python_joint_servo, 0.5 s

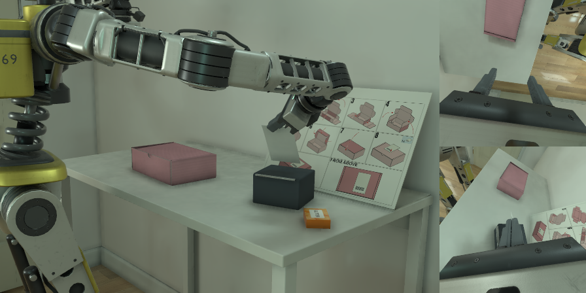R joints 67 64 -73 69 -39 86 -139, 461 -308 997, -5 85 -53, 71 40 57, 0. L joints 123 69 -96 127 -65 103 -23, 309 260 1126, 0 0 -100, -99 -12 0, 66. Torso joints 445. Base. Camera -233 -1221 1172, 51 84 -19, 86 -52 0
right.servo_j([1.168, 1.125, -1.277, 1.205, -0.687, 1.504, -2.424])
right.gripper.move(0.000)
left.servo_j([2.147, 1.208, -1.677, 2.220, -1.137, 1.790, -0.397])
left.gripper.move(0.066)
torso.move(0.445)
base.move(0.000, 0.000, 0.000)

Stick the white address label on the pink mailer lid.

right.servo_j([1.149, 1.229, -1.281, 1.581, -0.690, 1.234, -2.232])
left.servo_j([2.148, 1.208, -1.676, 2.221, -1.135, 1.790, -0.397])
